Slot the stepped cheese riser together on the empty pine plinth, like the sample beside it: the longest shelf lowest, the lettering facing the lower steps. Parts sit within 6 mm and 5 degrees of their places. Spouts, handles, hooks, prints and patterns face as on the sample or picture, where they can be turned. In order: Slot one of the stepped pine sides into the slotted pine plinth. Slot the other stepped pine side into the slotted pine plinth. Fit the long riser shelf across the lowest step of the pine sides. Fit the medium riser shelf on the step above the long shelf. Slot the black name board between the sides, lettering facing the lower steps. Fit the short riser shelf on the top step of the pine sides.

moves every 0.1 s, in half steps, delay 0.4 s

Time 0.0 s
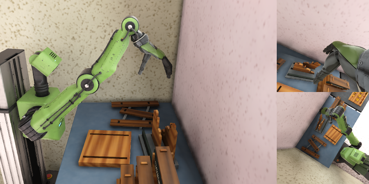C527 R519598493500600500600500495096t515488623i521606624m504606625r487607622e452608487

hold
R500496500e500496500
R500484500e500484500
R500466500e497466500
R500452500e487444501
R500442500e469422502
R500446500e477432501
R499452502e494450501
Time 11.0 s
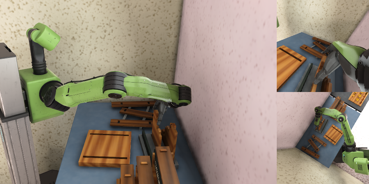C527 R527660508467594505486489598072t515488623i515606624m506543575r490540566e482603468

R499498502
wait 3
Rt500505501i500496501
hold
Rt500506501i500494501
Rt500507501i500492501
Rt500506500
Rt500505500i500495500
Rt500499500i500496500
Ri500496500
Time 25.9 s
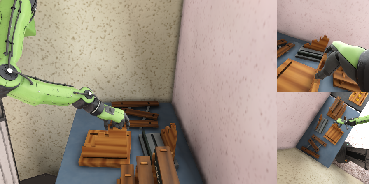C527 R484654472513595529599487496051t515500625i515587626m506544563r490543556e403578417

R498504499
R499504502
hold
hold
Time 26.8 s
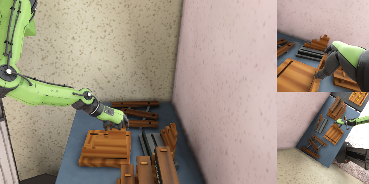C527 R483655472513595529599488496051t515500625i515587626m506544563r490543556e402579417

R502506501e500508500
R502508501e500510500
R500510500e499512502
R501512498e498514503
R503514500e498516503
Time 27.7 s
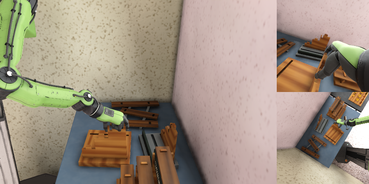C527 R483657472513595529599488496051t515501625i515588626m506544563r490543556e402580417

R503516500e496520505
R502516501t501522500m500501500r500501500e495520506
R500516500e494518505
R498516499e494516505
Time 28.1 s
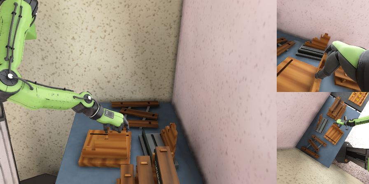C527 R483659473513595529599488497050t515502625i515589625m506544563r490543556e402582417

R497516498e494516505
R497514498e492516507
R497514498e492516507
R497514498e492516507
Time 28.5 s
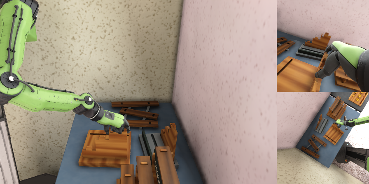C527 R483660473513595529599487497050t516503625i515591625m506545563r490543556e402584417

hold
Rt500519500
hold
hold
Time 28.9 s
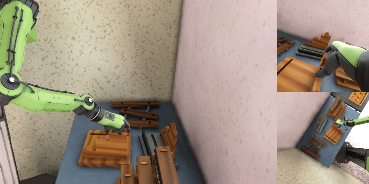C527 R483661473513595529599487497050t516504625i515592625m506545563r490543556e403585416

R497506498
R497502498502502501500t500514500i501478500
Rt500505500i500493501
Rt500499500i500501500
Rt500498500i500502500
Rt500497500i500502500
R500502500500500500500t500496500i500502500
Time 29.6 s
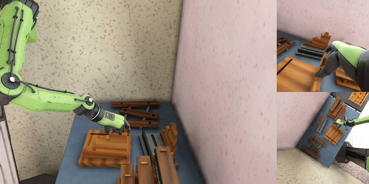C527 R483661473513595530599488496050t516504625i515592625m506545563r490543556e403584416

Rt500488499i500508500m500499505r500498504
Rt500488498i500508499m500498507r500497506
Ri500507497m500498508r500497507
Rm500500506r500499505
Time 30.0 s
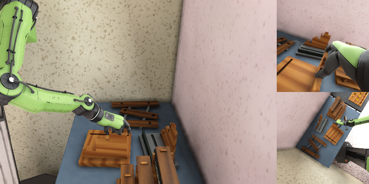C527 R483661473513595530599488496055t516502625i515597624m506545563r490543556e403585416

Rr500500504
Ri500502499m500500502
Rt500499500m500500501
Ri500501499
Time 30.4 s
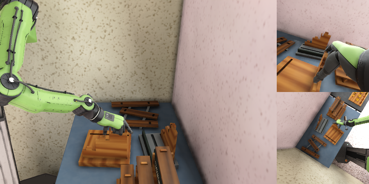C527 R483661473513595530599488496071t516489623i515607623m506543570r490540562e403585416

hold
hold
hold
hold
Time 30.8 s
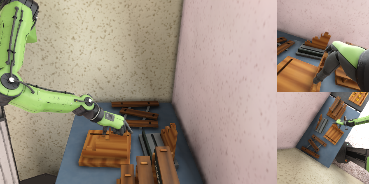C527 R483661473513595530599488496073t515488623i515607623m506543574r490540566e403585416

R500492500i500501500
R500480500499500502500
R500466500499500504500
R500456500498502506500i500499500
R504450501496506505500
R508450503496510505500
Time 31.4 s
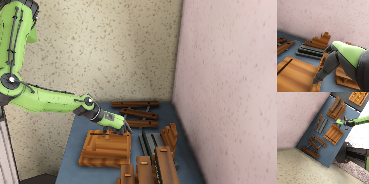C527 R483661472513595530599488496072t515488623i515606624m506544574r490540566e403584416

R509462502498514503500
R508480499498516499500
R508490499500514497500
R506494499500510497500
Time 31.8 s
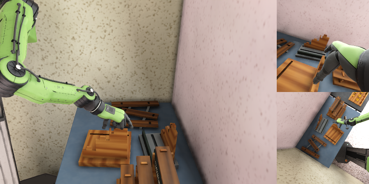C527 R484652472510595528599491494072t515488623i515606623m506544574r490540566e411573411

R503496500
hold
hold
hold
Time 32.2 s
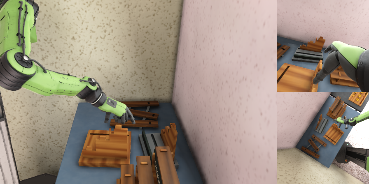C527 R486647472513596526598491484072t515488623i515606623m506544574r490540566e416569411

R500500500 B502500504
B510500517
B519501534
R505502506 B525501546
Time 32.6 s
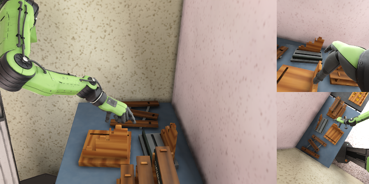C527 R486646472514596525598491482072t515488623i515606623m506544574r490540566e416569411

B523501542
B514500526
hold
hold
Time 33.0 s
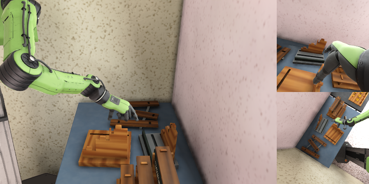C527 R490646479513596526599490486072t515488623i515606623m506544574r490540566e423569415

R493496492
hold
hold
hold
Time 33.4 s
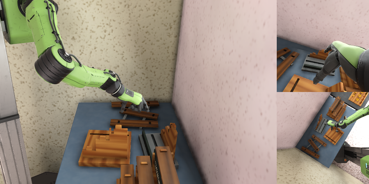C527 R500647496510596526599491495072t515488623i515606623m506544574r490540566e437570425

hold
R495498496
hold
hold
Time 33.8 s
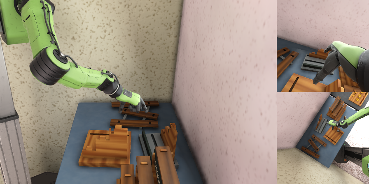C527 R499646494510596527599491494072t515488623i515606623m506544574r490540566e436570424

hold
hold
hold
hold
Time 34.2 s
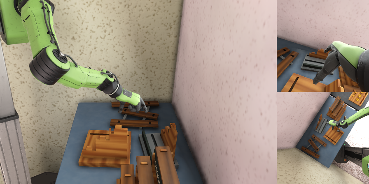C527 R499646494511596527599491494072t515488623i515606623m506544574r490540566e437569424

hold
hold
hold
hold
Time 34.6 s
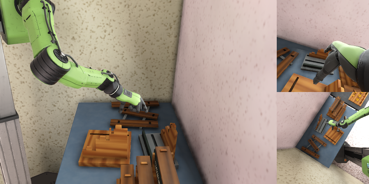C527 R499646494510596527599491494072t515488623i515606623m506544574r490540566e437569424

hold
hold
hold
hold
R506496499501506498500
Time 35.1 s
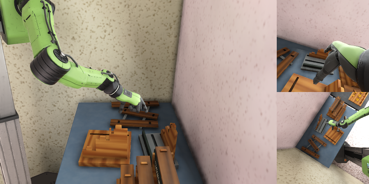C527 R499646494510596527599491494072t515488623i515606623m506544574r490540566e437569424

R514492498500514497500
R525484496501522496500
R535478493502530494500
R548468488502540491500
R559462487503548490500
R562456486505552489500
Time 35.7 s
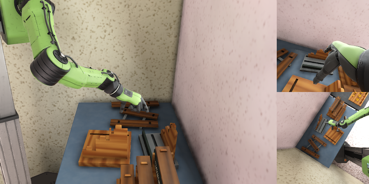C527 R501645494513596526599490490072t515488623i515606623m506544574r490540566e436571425

R563454485507554490500
R565450483506554492500
R564448480506552495500
R564446477508552496500
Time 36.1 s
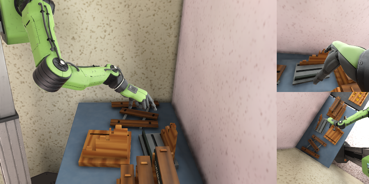C527 R511639491526594523591484463072t515488623i515606623m506544574r490540566e436579429

R563444475510554497500
R562444476510552500500
R558444475512550501500
R549448477512544501500
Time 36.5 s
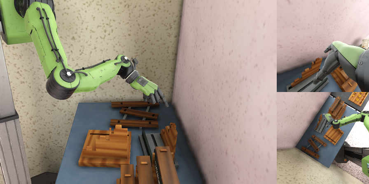C527 R525629488538591515569483430072t515488623i515606623m506544574r490540566e441591441

R540456480510534503500
R526470485509524502500
R515480489504516501500
R506490495503508500500
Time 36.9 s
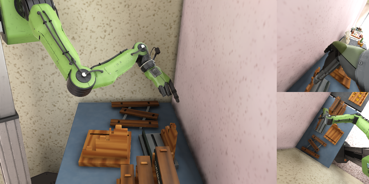C527 R538618483542590507537490408072t515488623i515606623m506544574r490540566e453594455

hold
hold
hold
hold
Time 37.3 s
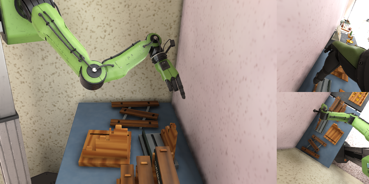C527 R545611479542591504518496402072t515488623i515606623m506544574r490540566e461591462

R500500500
hold
hold
R500500500
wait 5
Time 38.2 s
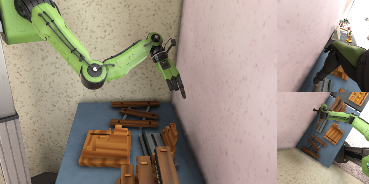C527 R545611479542591504517497402072t515488623i515606623m506544574r490540566e462591462

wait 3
R500502500
R500508500e500508500
R500520500e502522501
R500534500e502536501
R502544501e500544500
R502554501e497548500
R499556502e497548500
R499550502e497546500
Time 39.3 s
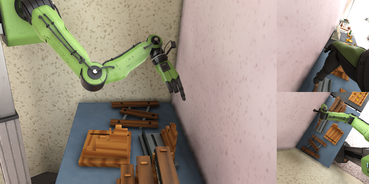C527 R545614479542591504517497402072t515488623i515606623m506544574r490540566e461593462

R499546502e500544500
R500546500e500544500
R500544500e500544500
R500544500e500544500
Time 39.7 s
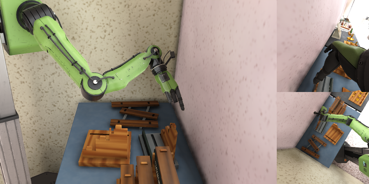C527 R545625479542591505517497402072t515488623i515606623m506544574r490540566e461603462

R500544500e500544500
R499542502e502544501
R499544502e502544501
R502544501e502544501
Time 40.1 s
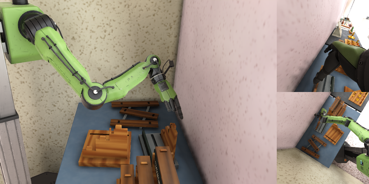C527 R545635479542591505517497402072t515488623i515606623m506544574r490540566e461613462

R502538501e502542501
R500526500e504534501
R499512502
hold
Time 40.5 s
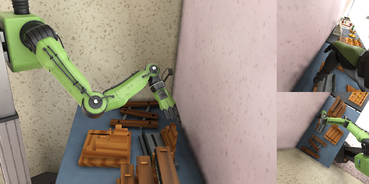C527 R545645479542591505517497402072t515488623i515606623m506544574r490540566e461623462

hold
hold
hold
hold
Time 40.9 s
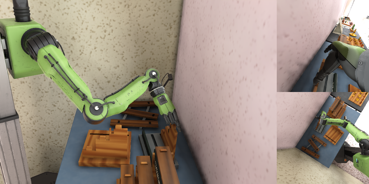C527 R545649479542591505517497402072t515488623i515606623m506544574r490540566e462630462

R498508499
R498518499
R500530497
R500538497502500501500
R498538499
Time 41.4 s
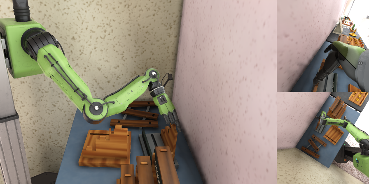C527 R545649479542591505517497402072t515488623i515606623m506544574r490540566e462630463

R497532500502500501500
R500524500
R500518500503500500500
R500510500
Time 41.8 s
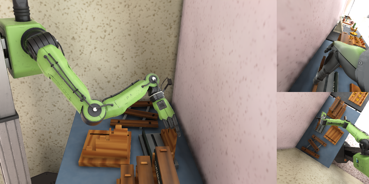C527 R545656479542591506517498402072t515488623i515606623m506544574r490540566e460631462

R499504502
hold
hold
hold
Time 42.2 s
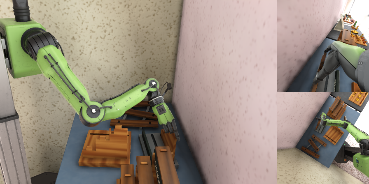C527 R545661479542591507517499402072t515488623i515606623m506544574r490540566e458633462

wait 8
Rt500501500i500498501
Rt500505501i500488502
hold
Rt499508501
Rt499507501i499495500
Rt500506500i500495500
Rt500505500i500495500
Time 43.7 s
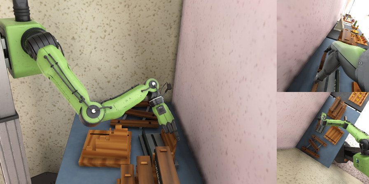C527 R545661479542591507517499402068t516490623i515601625m506544574r490540566e458633462

Rt500498500i500499500
Rt500508501i500491500m500500499r500500499
Rt501519501i501481500m500500497r500500497
R500500500t501527500i502475498
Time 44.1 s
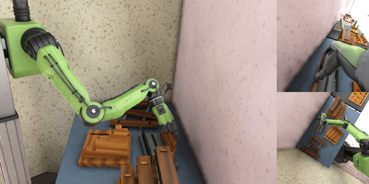C527 R545661479542591507517499402053t515499624i515590625m506544574r490540566e458633462

Rm500500497r500500497
Rt501526499i502474497m500500497r500500497
Rm500500497
Rm500500497r500501497
hold
R500496500m500500497r500501497
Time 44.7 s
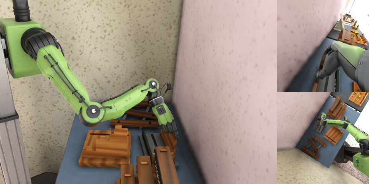C527 R545661479542591507517499402050t515501625i515588625m506544570r490540562e458633462

R500484500e500486500
R502470501m500500497r500501498e500470500
R499456502e500458500
R498446503e503454500
R499440502m500501499r500501499e503452500
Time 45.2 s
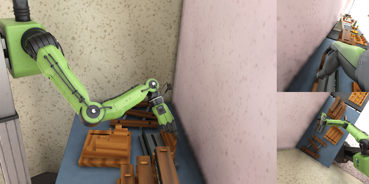C527 R545661478541591506517499401050t515501625i515588625m506544566r490542558e458633462

R500444500e503452500
R500450500e502454501
R499454502e502456501
R499454502e500456500
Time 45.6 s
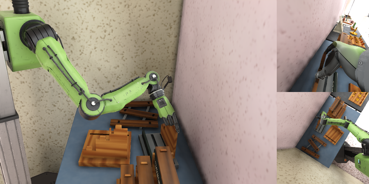C527 R545651479542591506517499402050t514501625i516588625m506544563r490543556e458625462

R499454502e500456500
R500454500e500456500
R500458500e499456502
R499468502e497462500
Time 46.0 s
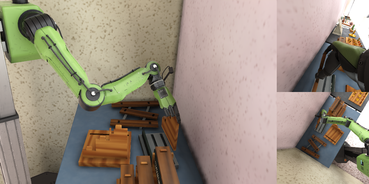C527 R545640478542591506517499401050t514501625i516588625m506545563r490543555e458614462

R499482502e499478502
hold
Rt503526500i501474498
hold
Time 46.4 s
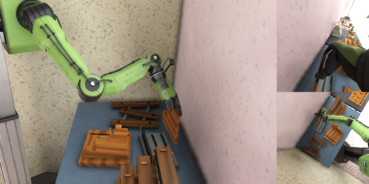C527 R545631478542591506517499402050t514501625i516588625m506545563r490543555e458605462

hold
hold
B500500504
B500500515
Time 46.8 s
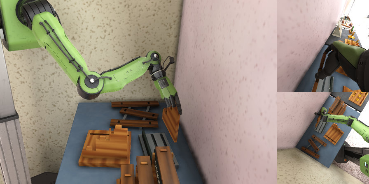C527 R545630478541591507517499402050t515501625i515588625m506545563r490543555e458602462

B500500525
Rt501525499 B500500524
hold
hold
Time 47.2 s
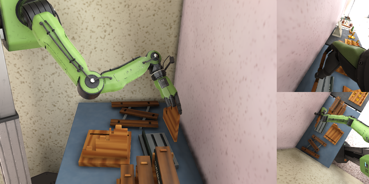C527 R545630480542591507518499402050t516502625i515589625m506545563r490543555e458602462

hold
hold
hold
hold
